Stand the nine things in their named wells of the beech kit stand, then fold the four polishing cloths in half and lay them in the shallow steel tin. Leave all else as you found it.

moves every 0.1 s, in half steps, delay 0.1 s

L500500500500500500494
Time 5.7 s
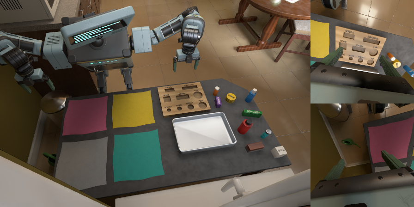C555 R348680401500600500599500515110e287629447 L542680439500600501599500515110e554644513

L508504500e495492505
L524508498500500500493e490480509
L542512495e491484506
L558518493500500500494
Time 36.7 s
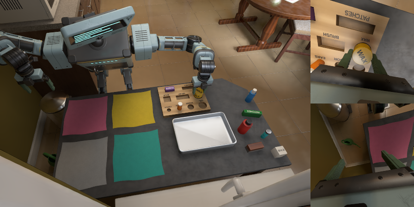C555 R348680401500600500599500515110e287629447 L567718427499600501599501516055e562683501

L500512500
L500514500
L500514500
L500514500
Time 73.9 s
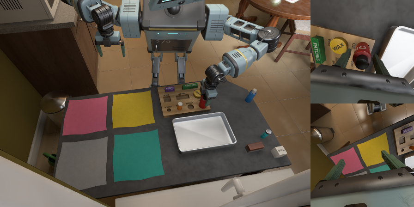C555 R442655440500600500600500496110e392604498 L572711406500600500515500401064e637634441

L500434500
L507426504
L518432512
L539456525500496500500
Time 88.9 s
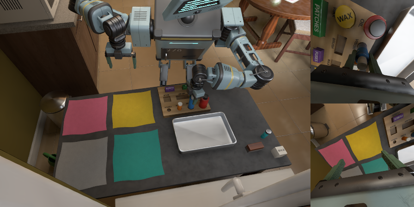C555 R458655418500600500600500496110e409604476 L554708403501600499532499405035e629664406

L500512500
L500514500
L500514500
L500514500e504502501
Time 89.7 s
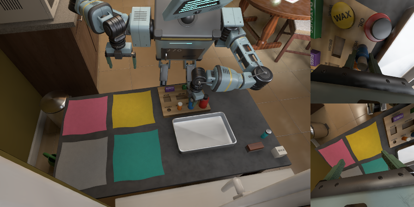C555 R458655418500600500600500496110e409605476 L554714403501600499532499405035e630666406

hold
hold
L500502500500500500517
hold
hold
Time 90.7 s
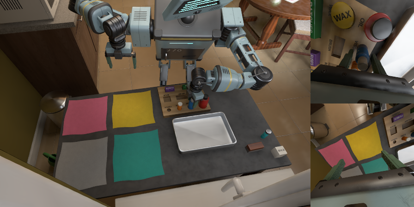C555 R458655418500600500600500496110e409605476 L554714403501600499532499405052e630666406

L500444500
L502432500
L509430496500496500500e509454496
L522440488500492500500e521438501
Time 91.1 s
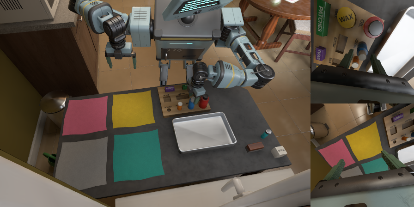C555 R458655418500600500600500496110e409605476 L554703403501600499532499405052e629661405

L545464474500484500500e542454512
L563486465502476501500e557482523
L573498461502472501500
L574500458500472500500
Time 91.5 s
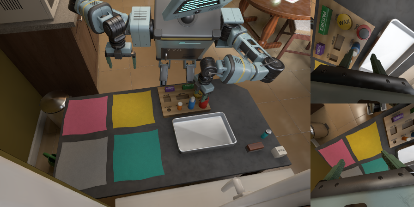C555 R458655418500600500600500496110e409604476 L562694398501600500543499410052e638652408

L574502458500472500500
L575500460500472500500
L575500460500470500500
L573500461500472500500
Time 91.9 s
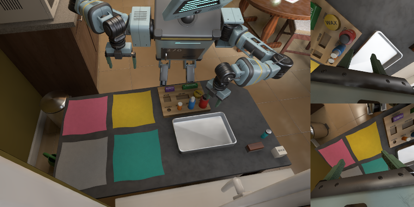C555 R458655418500600500600500496110e409604476 L579694389500600500561500421052e650652414

L573502461500472500500
L575504460500472500500e536494530
L575504460498472500500
L575504462498472499500
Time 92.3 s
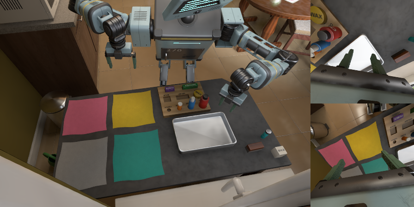C555 R458655418500600500600500496110e409604476 L595695381500600500577501436052e659652421

L576506464500472498500
L576508464500472500500
L576510466500472500500
L578512466500474500500
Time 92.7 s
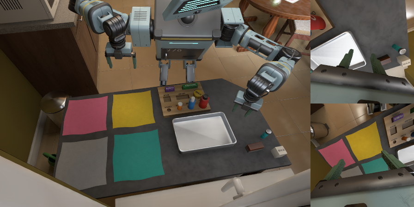C555 R458655418500600500600500496110e409605476 L611696373500600500588500453052e665652427

L576512466500474500500e515498517
L576512466500472498500e512496514
L577510468500472498500e509498510
L577512468500474498500e506500507
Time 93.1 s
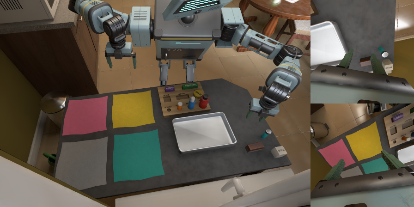C555 R458655418500600500600500496110e409604476 L627698366500600500596501472052e668652430

L575512469498474500500
L569510470498476500500
L556508476500480498500
L537506482500486498500
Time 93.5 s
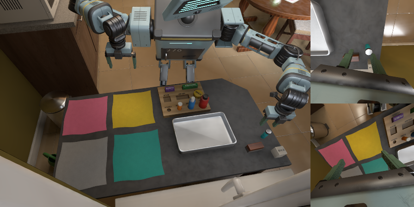C555 R458655418500600500600500496110e409605476 L643701359499600500600501492052e669653432

L518502491
hold
hold
L500500500
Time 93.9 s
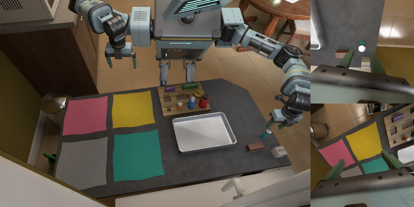C555 R458655418500600500600500496110e409605476 L648702357500600500600500498052e669653431

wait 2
L500508500500498500500
L498518500
L498532500
L496540501
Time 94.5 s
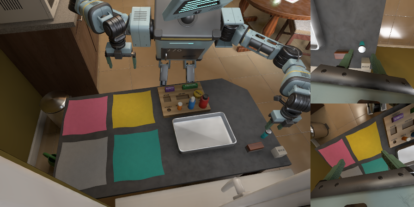C555 R458655418500600500600500496110e409605476 L648704357500600500600500499052e669654431

L498544500
L498542500
L500544500
L500542500
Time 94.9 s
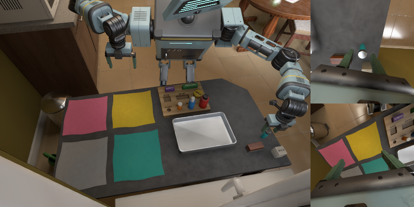C555 R458655418500600500600500496110e409605476 L648714357500600500600500499052e669657431

L500534500e497506497
L500522502
L500510500500500498500
hold
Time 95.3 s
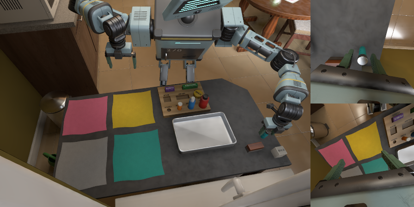C555 R458655418500600500600500496110e409604476 L648720357500600500600500499052e668659431

hold
L500500500500500500497
hold
L500500500500500500497
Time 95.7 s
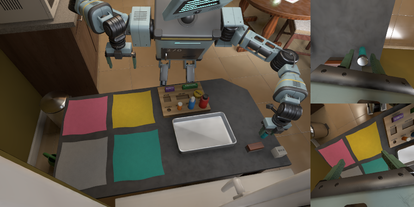C555 R458655418500600500600500496110e409604476 L648720357501600500600499499049e668659431

hold
L500500500500500500497
hold
L500500500500500500497
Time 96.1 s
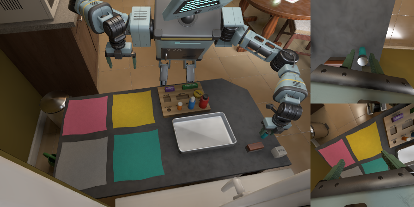C555 R458655418500600500600500496110e409604476 L648720357501600500600499499043e668659431

hold
L500500500500500500497
hold
L500500500500500500497
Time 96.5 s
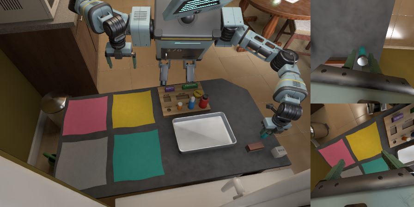C555 R458655418500600500600500496110e409604476 L648720357501600500600499499037e668659431

hold
L500500500500500500497
hold
L500500500500500500497
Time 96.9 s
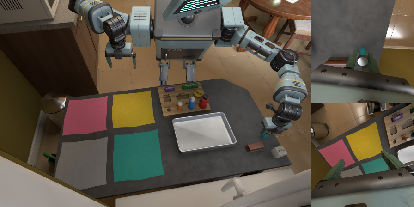C555 R458655418500600500600500496110e409604476 L648720357501600500600499499031e668659431

hold
L500500500500500500497
hold
L500500500500500500497
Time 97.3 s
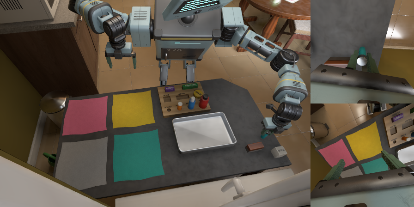C555 R458655418500600500600500496110e409604476 L648720357501600500600499499025e668659431

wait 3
L500484500
L500468500
L500448500
L498434500
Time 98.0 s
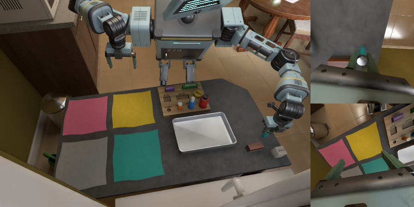C555 R458655418500600500600500496110e409604476 L648716357501600500600499499025e668658431

L484432502
L464440505
L442462507
L426484510e488492485
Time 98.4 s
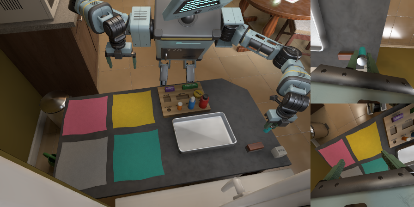C555 R458655418500600500600500496110e409604476 L643702357501600499600499499025e668654430

L420498512502500501500e485494483
L420500512
L420500512
L419500512
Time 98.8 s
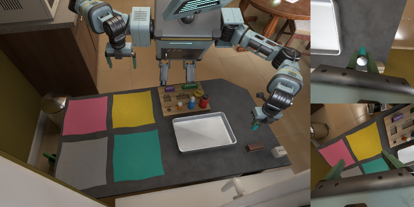C555 R458655418500600500600500496110e409605476 L626701360501600500600499499025e665653427

L418500510
L420498510
L420498512
L420498512e466496472
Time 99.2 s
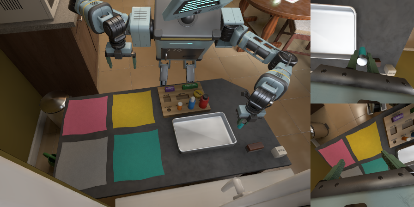C555 R458655418500600500600500496110e409604476 L609701362501600500600499499025e659655421

L420500512500500502500
L420498512
L420500512
L420500512
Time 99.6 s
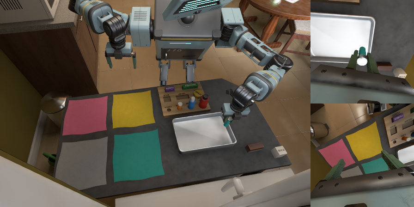C555 R458655418500600500600500496110e409605476 L591701365500600500600500499025e651655415

L420500512
L422500511e448496472
L422498510
L420498510
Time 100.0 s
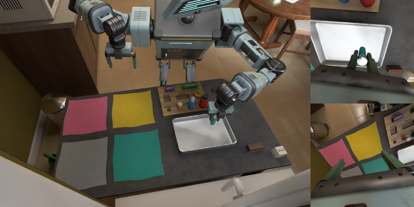C555 R458655418500600500600500496110e409604476 L574701367501600500600499499025e640655409

L420498512
L420500512
L421500514
L421500516e438494485
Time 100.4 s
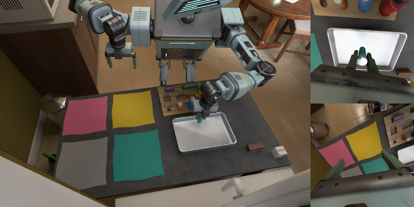C555 R458655418500600500600500496110e409604476 L557701370501600500600499499025e627655404

L425500521
L426500527
L428502535
L432504540
